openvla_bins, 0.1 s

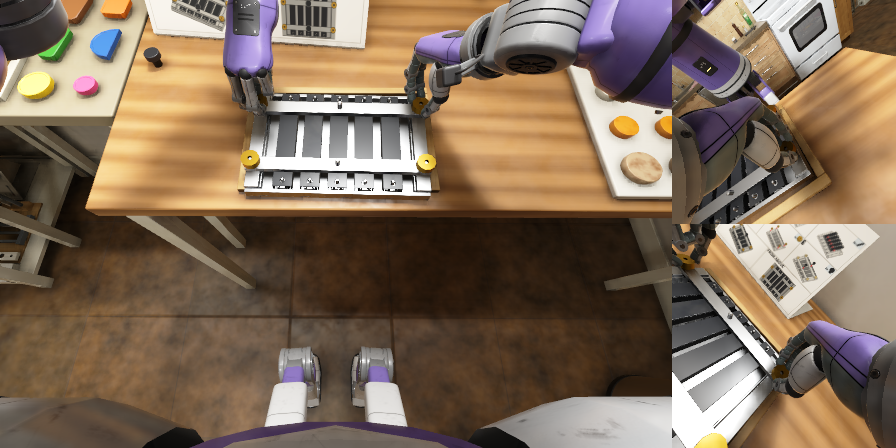R 138 -197 490, 0 36 93, -33 -88 34, 19, tips 15 28 124, 24 63 125, 7 62 125, -10 40 63. L -127 -204 491, 0 37 93, 11 -93 36, 17, tips 19 -31 124, 25 -63 125, 5 -63 125, -10 -43 56. Base. Head 0 69. Camera 433, 0 -36 -93

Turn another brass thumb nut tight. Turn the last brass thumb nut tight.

128 127 129 128 128 128 11 129 130 127 128 126 127 128 126 127 128 128 128 128 127 128 128 128 128 5 128 128 128 128 128 128 128 128 128 128 128 128 128 128 128 128 128
